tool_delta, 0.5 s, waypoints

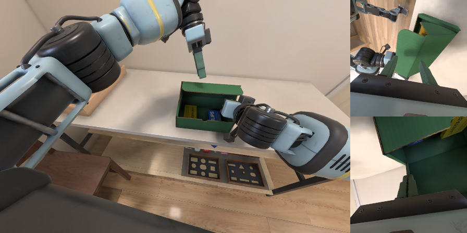R 222 297 335, 19 44 88, -97 -7 24, 2. L 87 194 369, 29 87 -40, 10 38 92, 57. Base. Camera 428, 0 74 67, 100 0 0

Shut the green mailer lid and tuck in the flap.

R500500501500500500498 L488509519499500500500 B500500500
